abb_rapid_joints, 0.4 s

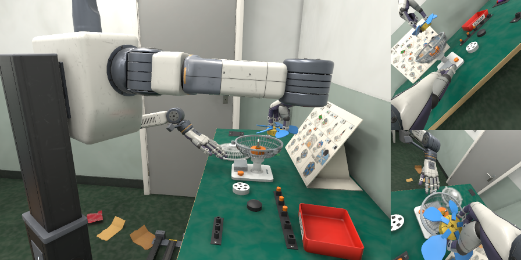R joints 83 66 -87 87 115 -61 -51, 565 -334 1080, 0 0 -100, 45 89 0, 34, tips 15 14 124, 14 80 125, 6 44 63, -10 41 57, -22 41 52. L joints 33 20 -54 99 49 -61 -15, 475 -44 907, 3 -8 -100, -37 93 -9, 29, tips 56 -104 74, 26 -141 100, 4 -153 102, -18 -145 97, -40 -122 85. Torso joints 811. Base. Camera -334 -716 1356, 72 63 -29, 66 -76 -1
T_ROB_R: MoveAbsJ [83.4,66.0,-87.1,86.6,115.3,-60.8,-50.9], vmax, fine, tool0;
T_ROB_R: g_MoveTo 33.6;
T_ROB_R: Set_thumb [14.8,13.5,124.1];
T_ROB_R: Set_index [14.3,79.9,125.1];
T_ROB_R: Set_middle [6.0,44.4,63.4];
T_ROB_R: Set_ring [-10.1,41.1,56.7];
T_ROB_R: Set_little [-21.6,41.3,51.7];
T_ROB_L: MoveAbsJ [32.6,20.4,-54.3,99.0,48.5,-60.5,-14.8], vmax, fine, tool0;
T_ROB_L: g_MoveTo 28.6;
T_ROB_L: Set_thumb [55.9,-103.6,74.5];
T_ROB_L: Set_index [26.2,-141.1,100.1];
T_ROB_L: Set_middle [4.2,-153.4,102.1];
T_ROB_L: Set_ring [-17.8,-145.0,97.1];
T_ROB_L: Set_little [-39.5,-122.5,85.0];
Set_torso [810.8];
Set_base [0.0,0.0,0.0];

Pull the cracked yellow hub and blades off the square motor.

T_ROB_R: MoveAbsJ [80.5,75.9,-90.3,83.3,118.0,-54.3,-53.0], vmax, fine, tool0;
T_ROB_R: g_MoveTo 18.3;
T_ROB_R: Set_thumb [15.9,31.8,121.2];
T_ROB_R: Set_index [16.2,62.2,122.3];
T_ROB_R: Set_middle [6.0,44.6,63.0];
T_ROB_R: Set_ring [-10.1,43.1,55.7];
T_ROB_R: Set_little [-21.6,42.3,50.7];
T_ROB_L: MoveAbsJ [32.6,20.3,-54.3,99.0,48.4,-60.6,-14.7], vmax, fine, tool0;
T_ROB_L: g_MoveTo 28.9;
T_ROB_L: Set_thumb [56.0,-103.6,74.5];
T_ROB_L: Set_index [26.4,-143.6,96.3];
T_ROB_L: Set_middle [4.3,-153.5,102.0];
T_ROB_L: Set_ring [-17.7,-145.0,97.1];
T_ROB_L: Set_little [-39.8,-123.3,85.3];
